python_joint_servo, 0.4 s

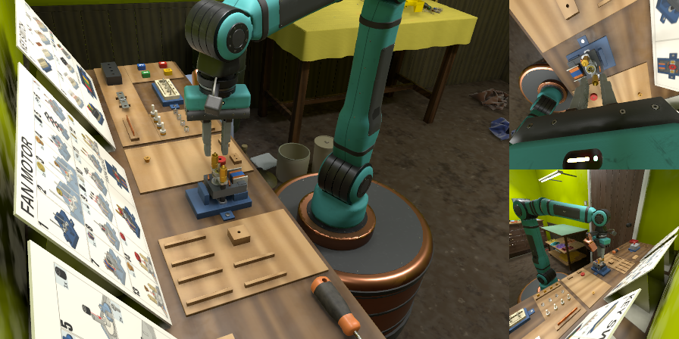R joints -13 -4 102 0 82 124, 606 123 120, 0 0 -100, 93 -36 0, 21. Camera 964 728 565, -49 -66 -57, -82 56 7
arm.servo_j([-0.224, -0.063, 1.780, -0.004, 1.424, 2.168])
arm.gripper.move(0.021)

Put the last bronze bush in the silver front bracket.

arm.servo_j([-0.084, -0.036, 1.743, -0.002, 1.433, 1.962])
